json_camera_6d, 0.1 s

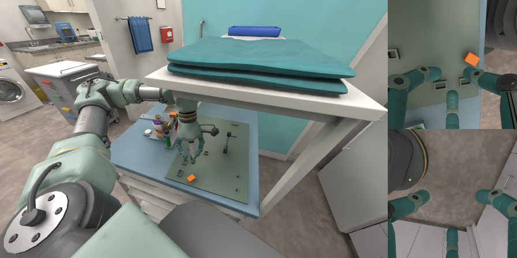R 483 428 152, 0 77 64, 81 38 -45, 70, tips 0 -43 147, 38 22 147, -37 21 147. L -7 104 499, 7 90 43, 14 42 -90, 35, tips 0 25 147, 22 -13 146, -22 -13 147. Base. Head 34 40. Camera 482, 0 -76 -65
{"right": {"position": [0.483, 0.428, 0.152], "rotation": [0.591, -0.520, 0.616, 0.807, 0.378, -0.454], "gripper": 0.070, "thumb": [0.000, -0.043, 0.147], "index": [0.038, 0.022, 0.147], "middle": [-0.037, 0.021, 0.147]}, "left": {"position": [-0.007, 0.104, 0.499], "rotation": [0.987, -0.128, 0.098, 0.144, 0.419, -0.896], "gripper": 0.035, "thumb": [0.000, 0.025, 0.147], "index": [0.022, -0.013, 0.146], "middle": [-0.022, -0.013, 0.147]}, "base": [0.000, 0.000, 0.000], "head": [0.599, 0.699]}

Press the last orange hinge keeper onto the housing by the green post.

{"right": {"position": [0.484, 0.428, 0.153], "rotation": [0.591, -0.519, 0.617, 0.807, 0.380, -0.453], "gripper": 0.070, "thumb": [0.000, -0.043, 0.147], "index": [0.037, 0.022, 0.146], "middle": [-0.037, 0.022, 0.147]}, "left": {"position": [-0.004, 0.151, 0.478], "rotation": [0.983, 0.030, 0.183, 0.138, 0.542, -0.829], "gripper": 0.035, "thumb": [0.000, 0.025, 0.146], "index": [0.022, -0.013, 0.146], "middle": [-0.021, -0.012, 0.146]}, "base": [0.000, 0.000, 0.000], "head": [0.598, 0.699]}
